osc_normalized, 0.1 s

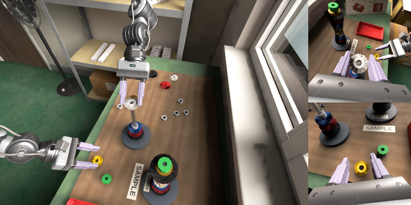R 250 -159 59, 66 38 -65, 50 -86 0, 53. L 340 -4 250, 23 -73 -64, -96 -30 0, 45. Base. Camera 516 -263 615, -23 60 -77, 92 38 2

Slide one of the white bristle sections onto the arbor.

[0.000, 0.000, 0.000, 0.000, 0.000, 0.000, -0.12, -0.003, 0.001, -0.043, 0.000, 0.000, 0.000, 0.26, 0.000, 0.000, 0.000]
